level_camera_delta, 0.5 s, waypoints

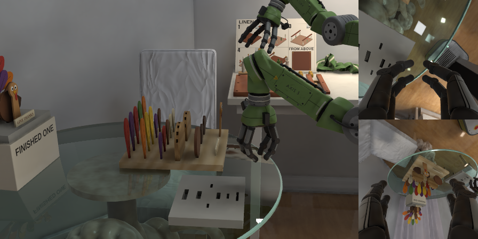R 271 320 1771, -51 83 -23, 41 0 -91, 126, tips 18 -74 147, 18 74 147, -18 74 147, -18 -74 147. L 204 535 1245, 0 100 0, 94 0 33, 18, tips 18 17 146, 18 -17 147, -18 -17 146, -18 17 146. Base. Camera 651, -1 32 95, 100 3 0

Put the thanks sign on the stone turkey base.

R500500500500500500500i500500500m500500500r500500500 L500500500500500500500t500500500i500500500m500500500r500500500 B516440535
